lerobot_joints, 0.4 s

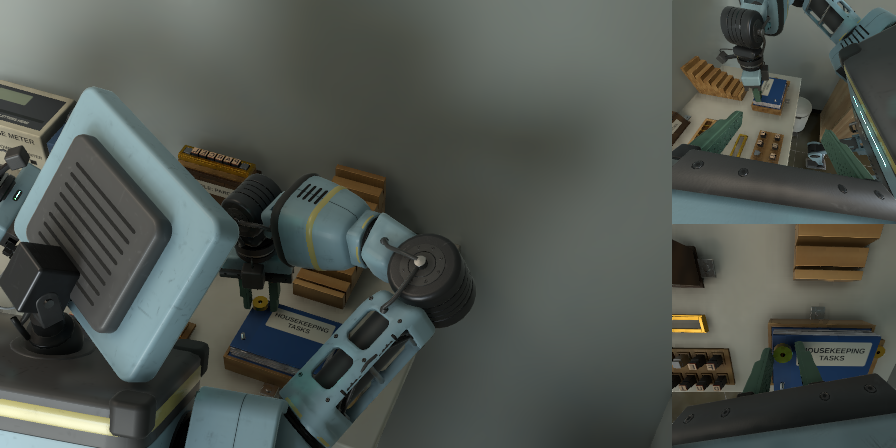R joints -24 140 67 116 -68 80 65, 455 -171 76, -1 -1 -100, 7 -100 1, 31. L joints 104 34 -26 129 -71 83 -7, 365 61 255, -2 -84 -54, -98 11 -14, 110. Torso joints 284. Base. Camera -530 -492 1295, 69 14 -71, 20 -98 0
{"right_j1.pos": -23.6, "right_j2.pos": 140.5, "right_j3.pos": 67.3, "right_j4.pos": 115.7, "right_j5.pos": -68.2, "right_j6.pos": 79.6, "right_j7.pos": 65.0, "right_grip.pos": 28, "left_j1.pos": 104.4, "left_j2.pos": 33.6, "left_j3.pos": -26.5, "left_j4.pos": 128.8, "left_j5.pos": -71.4, "left_j6.pos": 83.4, "left_j7.pos": -6.7, "left_grip.pos": 100, "t1.pos": 283.5, "forward.pos": 0.0, "left.pos": 0.0, "turn_left.pos": 0.0}

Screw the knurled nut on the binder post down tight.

{"right_j1.pos": -27.7, "right_j2.pos": 139.3, "right_j3.pos": 72.4, "right_j4.pos": 115.9, "right_j5.pos": -70.6, "right_j6.pos": 83.0, "right_j7.pos": 14.4, "right_grip.pos": 28, "left_j1.pos": 104.4, "left_j2.pos": 33.6, "left_j3.pos": -26.4, "left_j4.pos": 128.8, "left_j5.pos": -71.4, "left_j6.pos": 83.4, "left_j7.pos": -6.7, "left_grip.pos": 100, "t1.pos": 283.5, "forward.pos": 0.0, "left.pos": 0.0, "turn_left.pos": 0.0}
